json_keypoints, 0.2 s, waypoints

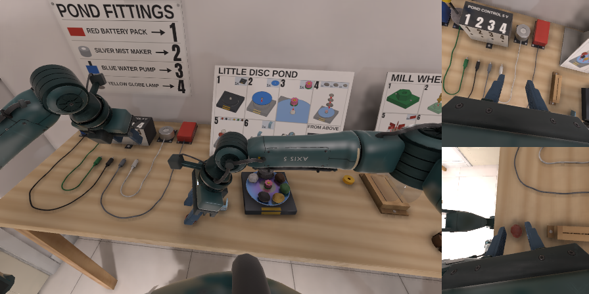R 349 116 43, -12 46 -88, 96 26 0, 40. L 474 300 154, 50 0 -87, -1 -100 0, 45. Base. Camera 113 10 467, 75 9 -66, 12 -99 0
{"right": {"points": [363.7, 60.8, 148.4, 319.8, 107.9, 42.8, 377.7, 123.6, 42.8]}, "left": {"points": [414.8, 300.1, 257.8, 474.1, 267.2, 153.6, 474.5, 332.3, 153.6]}, "base": [0.0, 0.0, 0.000]}

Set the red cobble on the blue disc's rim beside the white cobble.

{"right": {"points": [363.8, 59.4, 127.2, 319.4, 105.9, 21.6, 377.1, 122.4, 21.6]}, "left": {"points": [414.9, 300.1, 257.7, 474.2, 267.2, 153.5, 474.6, 332.3, 153.5]}}
